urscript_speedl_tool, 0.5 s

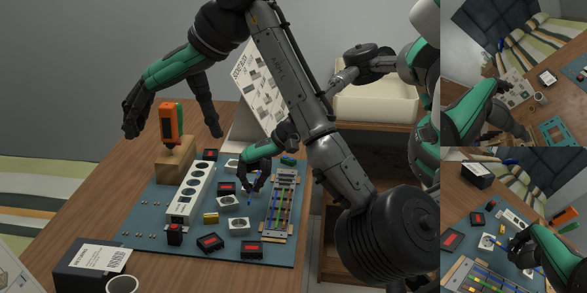R 60 673 1095, -7 100 1, -98 -7 21, 0, tips 15 40 124, 23 55 125, 6 55 125, -10 42 56, -22 42 51. L -73 313 678, 0 100 1, 98 0 -20, 96, tips 15 12 123, 21 -106 124, 4 -106 125, -13 -107 122, -28 -104 102. Base. Camera 775, -1 45 89, 100 3 0

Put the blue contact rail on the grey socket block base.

speedl(in_tool([-0.022, -0.069, 0.096, -0.01, 0.00, 0.00]), a=5) # right
rq_move(255) # right
set_thumb([0.000, 0.000, 0.000]) # right
set_index([0.000, 0.000, 0.000]) # right
set_middle([0.000, 0.000, 0.000]) # right
set_ring([0.000, 0.000, 0.000]) # right
set_little([0.000, 0.000, 0.000]) # right
speedl(in_tool([0.000, 0.000, 0.000, 0.00, 0.00, 0.00]), a=5) # left
rq_move(0) # left
set_thumb([0.000, 0.000, 0.000]) # left
set_index([0.000, 0.000, 0.000]) # left
set_middle([0.000, 0.000, 0.000]) # left
set_ring([0.000, 0.000, 0.000]) # left
set_little([0.000, 0.000, 0.000]) # left
set_base([0.000, 0.000, 0.000])
